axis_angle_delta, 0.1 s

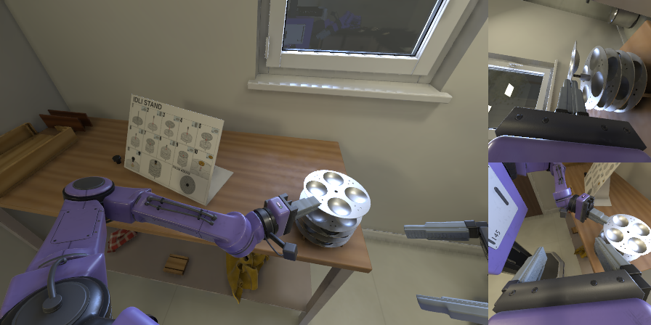R 364 -140 1091, -5 83 -56, 98 14 12, 94. L 486 30 996, 79 -61 -6, -4 3 -100, 1. Base. Head 27 41. Camera 125 38 1412, 67 34 -66, 45 -89 0

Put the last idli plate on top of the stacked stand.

right position: 0.0 0.0 0.0
left position: 0.0 0.1 -0.6; rotation: -0.42 -0.80 0.43 0.2; gripper: 0.0
base: 0.0 0.0 0.0
